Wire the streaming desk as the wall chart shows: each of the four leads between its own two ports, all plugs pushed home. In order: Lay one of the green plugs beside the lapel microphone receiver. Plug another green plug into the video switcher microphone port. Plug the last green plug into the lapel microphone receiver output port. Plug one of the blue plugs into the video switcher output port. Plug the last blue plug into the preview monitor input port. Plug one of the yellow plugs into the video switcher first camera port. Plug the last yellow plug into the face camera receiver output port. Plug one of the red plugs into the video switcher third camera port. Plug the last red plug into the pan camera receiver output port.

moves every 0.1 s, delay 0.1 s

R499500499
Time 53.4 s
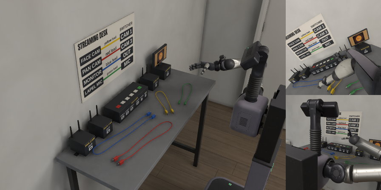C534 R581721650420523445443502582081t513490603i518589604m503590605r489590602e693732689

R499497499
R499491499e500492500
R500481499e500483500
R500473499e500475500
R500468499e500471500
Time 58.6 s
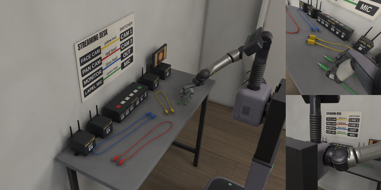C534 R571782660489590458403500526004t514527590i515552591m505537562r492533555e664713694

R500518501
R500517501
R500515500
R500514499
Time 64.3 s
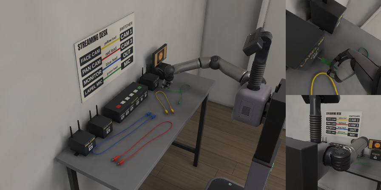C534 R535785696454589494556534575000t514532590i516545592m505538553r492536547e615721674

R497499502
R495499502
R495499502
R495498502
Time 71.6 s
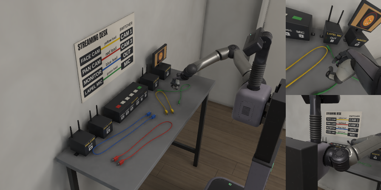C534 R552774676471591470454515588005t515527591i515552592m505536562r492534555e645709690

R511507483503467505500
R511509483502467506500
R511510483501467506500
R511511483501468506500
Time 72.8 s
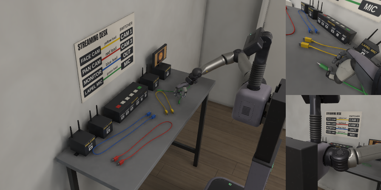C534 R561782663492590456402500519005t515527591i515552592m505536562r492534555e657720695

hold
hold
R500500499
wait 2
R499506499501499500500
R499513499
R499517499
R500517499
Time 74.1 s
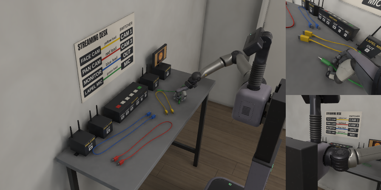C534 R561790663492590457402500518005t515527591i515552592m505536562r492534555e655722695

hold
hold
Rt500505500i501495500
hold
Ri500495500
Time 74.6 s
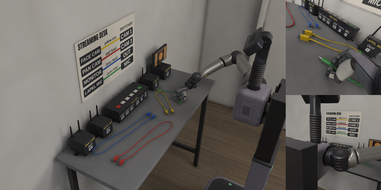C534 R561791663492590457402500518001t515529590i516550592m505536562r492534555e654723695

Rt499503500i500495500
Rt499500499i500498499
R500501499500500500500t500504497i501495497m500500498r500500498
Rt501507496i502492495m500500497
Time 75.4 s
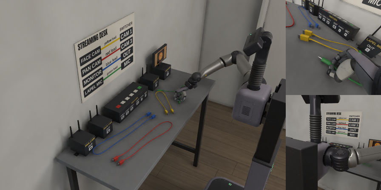C534 R561789664492590457402500519000t515532590i516546591m505536558r492534552e655722695

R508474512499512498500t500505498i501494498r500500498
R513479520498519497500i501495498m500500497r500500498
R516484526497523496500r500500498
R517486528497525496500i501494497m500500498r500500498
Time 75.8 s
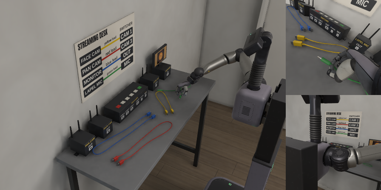C534 R564781669487589457406503534000t515532590i516546592m505537555r492534550e660718695

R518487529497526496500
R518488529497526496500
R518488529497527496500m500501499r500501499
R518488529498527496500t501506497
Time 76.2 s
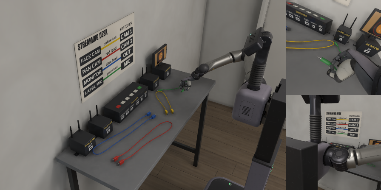C534 R570777679478589459421509561000t515532590i516545592m505537554r492534548e669717695

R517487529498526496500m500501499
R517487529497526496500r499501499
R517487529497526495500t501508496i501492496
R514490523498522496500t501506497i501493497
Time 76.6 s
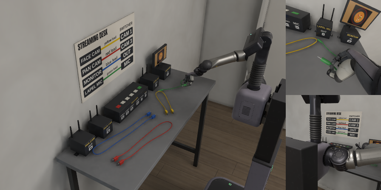C534 R576773690470588464445515582000t515532590i516545592m505538553r491536547e676717695

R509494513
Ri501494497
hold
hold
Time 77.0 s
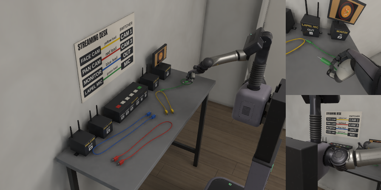C534 R579771695467589468459517590000t515531591i516545592m505538553r491536547e679717694

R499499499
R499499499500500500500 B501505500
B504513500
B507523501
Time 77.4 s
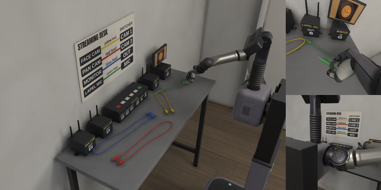C534 R579771695467589468459517590000t515531591i516545592m505538553r491536547e678717694

B509532501
B511541501
B513548502
B514554502
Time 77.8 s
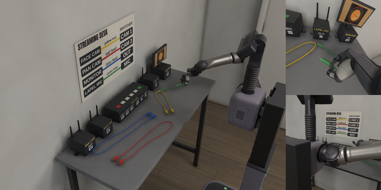C534 R566771683467589468459517589000t515531591i516545592m505538553r491536547e667717684

B516558502
B517562502
B517564502
B517565502
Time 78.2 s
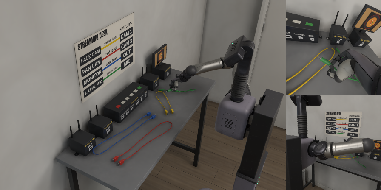C534 R542771662467589467458517589000t515531591i516545592m505538553r491536547e641717662

B518564502
B517562502
B516559502
B514554501
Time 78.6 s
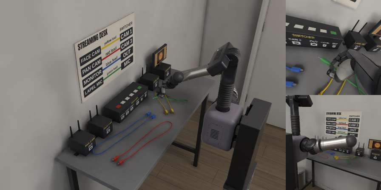C534 R523771644468589467458517589000t515531591i516545592m505538553r491536547e625717647

B513547501
B511539501
B509531501
B506523501
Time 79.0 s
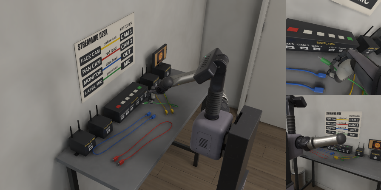C534 R507771630468589467457517589000t515531591i516545592m505538553r491536547e608717632

B504514501
hold
hold
hold
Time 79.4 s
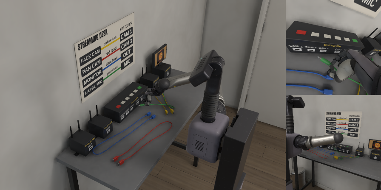C534 R503771626468589467457517589000t515531591i516545592m505538553r491536547e603717628

hold
hold
hold
hold
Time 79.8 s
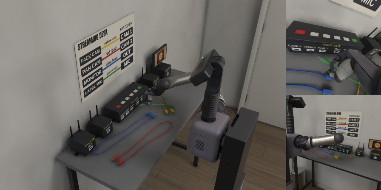C534 R504771627468589467457517589000t515531591i516545592m505538553r491536547e603717628

hold
R507500510499509499500
R513502521498519498500
R518504529496526497500
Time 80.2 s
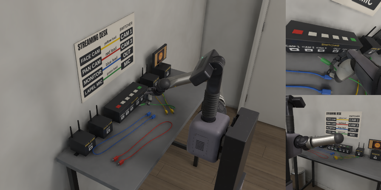C534 R505771629466589468462518591000t515531591i516545592m505538553r491536547e603717628

R519506531496528497500
R519508531496528497500
R519510531496528497500
R520512531495528498500
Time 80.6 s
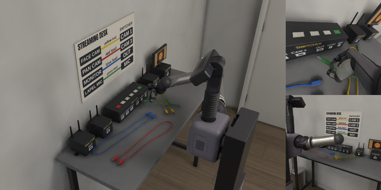C534 R511773640460588476495524597000t515531591i516545592m505538553r491536547e605718628

R520513531495528498500
R520515531495527499500
R519516531496527499500
R519519531496528499500
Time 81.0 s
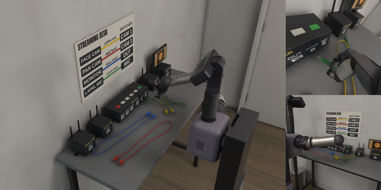C534 R519779653454588486531531590000t515531591i516545592m505538553r491536547e606720628

R518519529496526499500
R512514519497518500500
R506507509
hold
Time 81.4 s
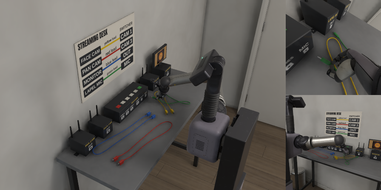C534 R524785661452588493551534579000t515531591i516545592m505538553r491536547e604720628

hold
hold
R494499501t501508496i502493495
R487499502i502492495
R483498503
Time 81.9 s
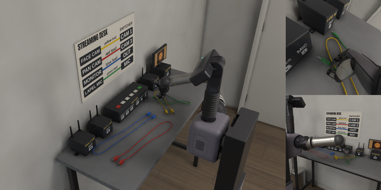C534 R524785662452588494552534578000t515531591i516545592m505538553r491536547e604720628

R483498503500500501500
R486498503i497494496
R489499503
R493499502
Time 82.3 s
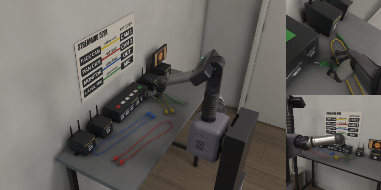C534 R518785663452587494552534578000t513532590i519544591m505538553r491536547e597718629

R497499501501500500500
hold
R500499499
hold
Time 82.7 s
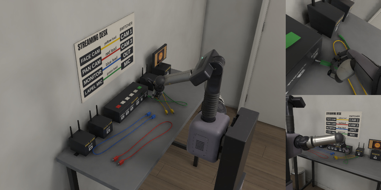C534 R516785664452587494552534579000t513532590i517545592m505538553r491536547e596718629

hold
R500499499497505496500
R500499499495511491500
R499499499493515488500
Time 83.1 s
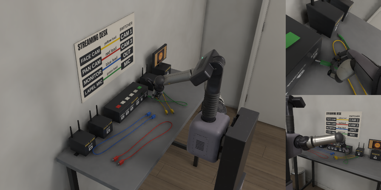C534 R517785664455589494557534575000t513532590i517544592m505538553r491536547e592717628

R499499498493515487500
R499499498493515487500
R499498498493515487500
R499498498495511491500
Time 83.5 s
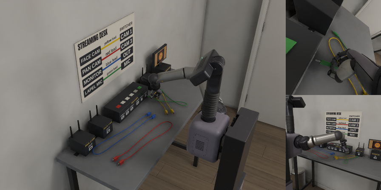C534 R517785664467594494573530561000t513532590i517544592m505538553r491536547e584715628

hold
hold
R501499499
hold
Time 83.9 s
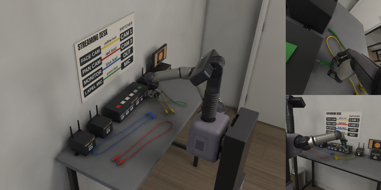C534 R517785664472596492579528555000t513532590i517544592m505538553r491536547e578715627

hold
R498499501501499501500
R496500502502499502500
R494500502502499502500
R494500502
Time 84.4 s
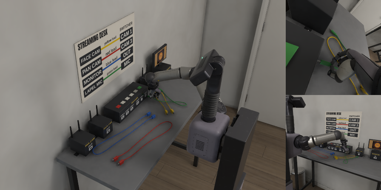C534 R516785664471595494578528556000t513532590i517544592m505538553r491536547e578715627

R495499502
R495499502500500501500
R495499502
R493499502t503510495i500491495
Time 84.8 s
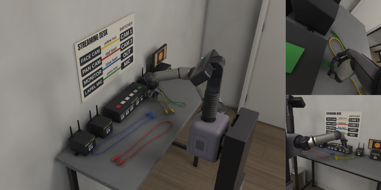C534 R514785665470595494578528556000t512532590i517545592m505538553r491536547e576716626

R492499503t504511494i501489494
R492499503t504513492i501488492
R491499503t504514491i501487491
R490499504t505516490i503485490
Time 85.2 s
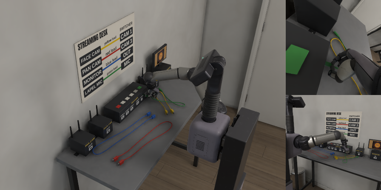C534 R513785666470595494578528556000t511532590i516545592m505538553r491536547e574716626

R489499505t506516490i503484489
R488499505
R488500505
R488499505
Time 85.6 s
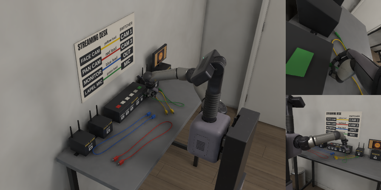C534 R512785667470595494578528556000t509534590i516545591m505538553r491536547e572717625

hold
hold
R491500502
R496500500
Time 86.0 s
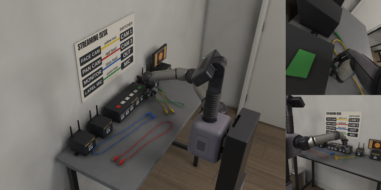C534 R511785668470595494578528555000t508535589i516545592m505538553r491536547e570718625

R499500498
R500500497
R500499497
R500499498
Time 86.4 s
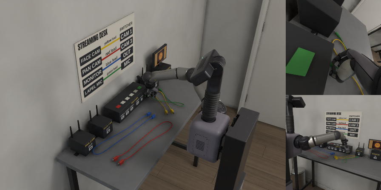C534 R511785667469595494578529556000t509534589i516545592m505538553r491536547e573717626

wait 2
R503499497
R506499495
R509499493
R512499492
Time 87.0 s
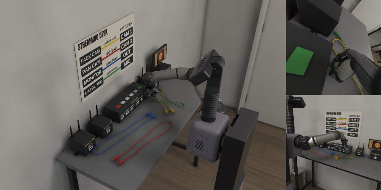C534 R512785667469595494578529556000t510533590i516544592m505538553r491536547e574716626

R514499491
R515499490
R512499492
Rt505516491i502487491
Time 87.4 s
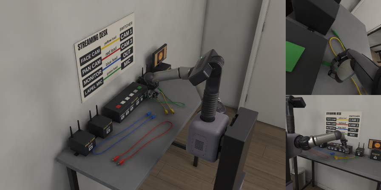C534 R515785665470595494578529556000t511532590i516543591m505538553r491536547e578715627

R501500499t505511494i502491494r500501500
Rt504509496i501493496
hold
hold
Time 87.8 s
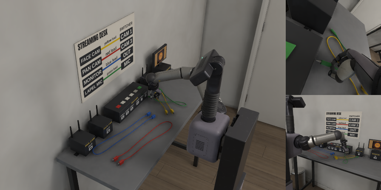C534 R517785664469595494578529556000t511532591i516544592m505538553r491537547e579715627

hold
hold
R498499501
R496499502
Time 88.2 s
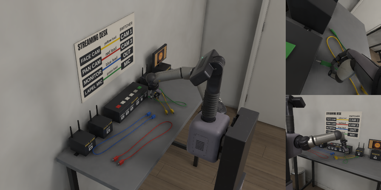C534 R517785664469595494578529556000t511532591i516544592m505538553r491537547e579715627

R495499502
R495499502
R495499502
R495499501
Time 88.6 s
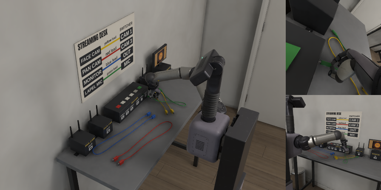C534 R515785665469595494578529556000t511532591i516544592m505538553r491537547e578715627

R495499501
R495499502
R494499502t505510494i502491494
R493498503t505512493i502490493
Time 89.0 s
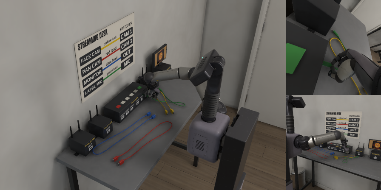C534 R514785666470595494578529556000t511532591i516544592m505538553r491537547e576716626

R492498503t506513492i503488492
R492499503t506515492i503487491
R491499503t507516490i503486489
R490499503t508517489i504484488
